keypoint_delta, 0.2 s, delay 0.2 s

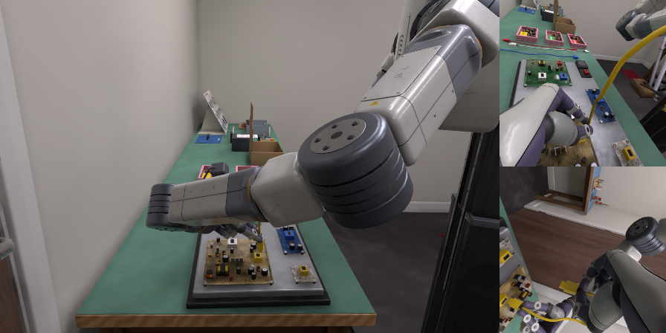R 114 243 572, -88 48 -6, 7 0 -100, 0, tips 18 35 107, 20 51 108, 7 44 66, -10 42 59, -22 41 53. L 23 342 606, 77 64 6, 7 0 -100, 0, tips 15 -39 125, 16 -55 127, 6 -44 67, -10 -42 59, -21 -41 54. Base. Camera 442, 1 30 95, 100 -3 0

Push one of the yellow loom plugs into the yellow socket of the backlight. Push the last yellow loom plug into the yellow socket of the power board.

R500506499500500505501500496t500504499i501496498m500500500r500500500l500500500 L500502500499501501499501501t500492498i501510497m500500500r500500499l500500500 B500500500
